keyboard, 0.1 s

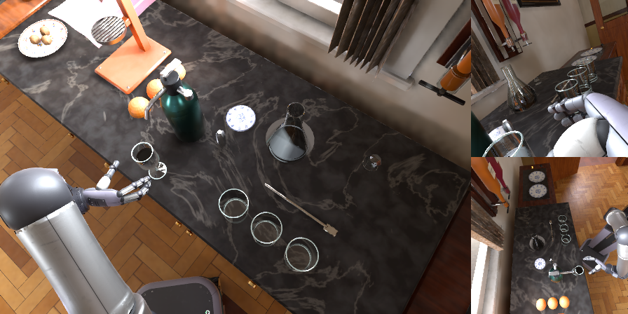R -300 688 260, 45 32 83, 88 0 -48, 81, tips 13 -9 104, 18 87 105, 3 88 105, -10 88 102. Camera 830, -6 92 39, 100 6 0

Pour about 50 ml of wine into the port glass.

> f1
